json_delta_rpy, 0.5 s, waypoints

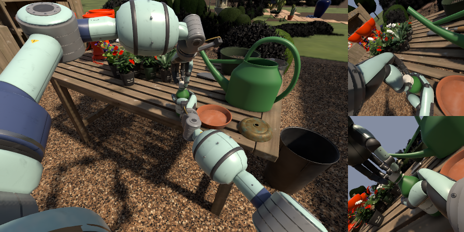R 646 328 845, 34 94 -8, 94 -34 3, 14, tips 15 32 121, 21 65 123, 4 58 122, -12 64 122. L 638 291 917, 1 -3 -100, -65 -76 2, 24, tips 15 -26 124, 22 -64 125, 3 -66 125, -12 -62 122. Camera 121 42 1202, 68 39 -62, 49 -87 -1

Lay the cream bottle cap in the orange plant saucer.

{"right": {"position": {"x": 0.3, "y": -1.4, "z": -2.4}, "rotation": {"roll": 0.0, "pitch": 0.0, "yaw": -1.0}, "grip": 0.00, "thumb": {"thumb_x": 0.4, "thumb_y": 18.9, "thumb_z": -5.7}, "index": {"index_x": -1.0, "index_y": -10.5, "index_z": -1.7}, "middle": {"middle_x": 0.0, "middle_y": -0.6, "middle_z": 0.1}, "ring": {"ring_x": 0.0, "ring_y": -0.1, "ring_z": 0.0}}, "left": {"position": {"x": -0.7, "y": 2.3, "z": 2.0}, "rotation": {"roll": 0.4, "pitch": 0.6, "yaw": 60.4}, "grip": 0.10, "thumb": {"thumb_x": 3.3, "thumb_y": -20.0, "thumb_z": -6.1}, "index": {"index_x": -1.2, "index_y": 10.9, "index_z": -3.2}, "middle": {"middle_x": 1.0, "middle_y": 5.9, "middle_z": -1.9}, "ring": {"ring_x": 0.0, "ring_y": 0.7, "ring_z": 0.0}}}
